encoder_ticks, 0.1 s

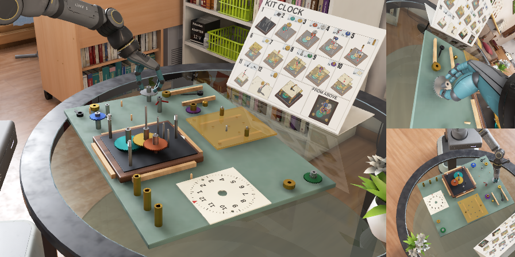R joints -22 33 15 84 -49 48 77, 553 231 58, -1 0 -100, 96 -27 0, 27, tips 13 19 104, 20 59 105, 5 60 105. Torso joints 229. Base. Camera 497 -1064 649, 13 86 -49, 99 -13 3
1803,2419,2215,3009,1489,2594,2925,27,13,19,104,20,59,105,5,60,105,229,0,0,2048

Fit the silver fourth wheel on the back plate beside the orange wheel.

1803,2419,2215,3009,1489,2594,2924,18,13,24,104,20,54,105,5,55,105,229,0,0,2048
